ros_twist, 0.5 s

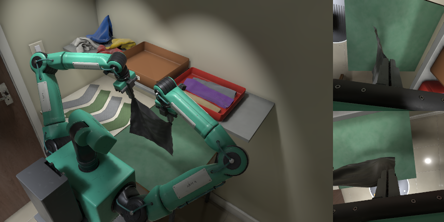R 436 -115 1177, 24 1 -97, 0 -100 -1, 2. L 437 128 1192, 23 -11 -97, 97 3 23, 2. Base. Camera -263 -590 1960, 61 44 -66, 60 -80 3

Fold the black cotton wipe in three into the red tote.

right_twist: {linear: {x: -0.001, y: 0.000, z: 0.029}, angular: {x: 0.00, y: 0.00, z: 0.00}}
right_gripper: {position: 0.000}
left_twist: {linear: {x: -0.001, y: 0.000, z: 0.029}, angular: {x: 0.00, y: 0.00, z: 0.00}}
left_gripper: {position: 0.000}
cmd_vel: {linear: {x: 0.000, y: 0.000}, angular: {z: 0.000}}
